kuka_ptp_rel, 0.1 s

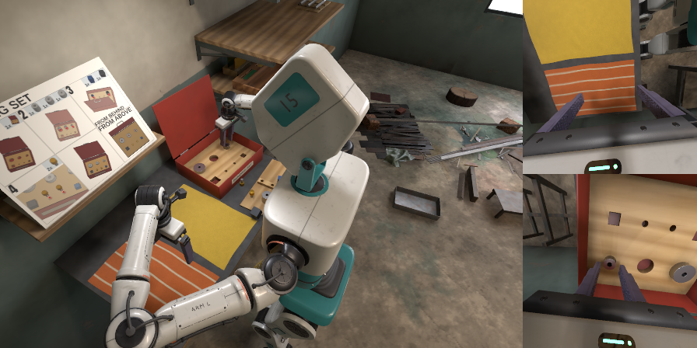R joints 84 44 -90 58 -95 77 -158, 618 -395 72, 15 -2 -99, 13 99 0, 44. L joints 111 58 -97 117 -75 95 -31, 390 249 212, 0 0 -100, -100 0 0, 128. Torso joints 374. Base. Camera -41 510 1039, 30 -60 -74, -88 -47 3

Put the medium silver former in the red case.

R: PTP_REL {A1 1.51, A2 1.57, A3 0.21, A4 4.13, A5 0.05, A6 2.32, A7 2.47}
R: GRIP(62.2)
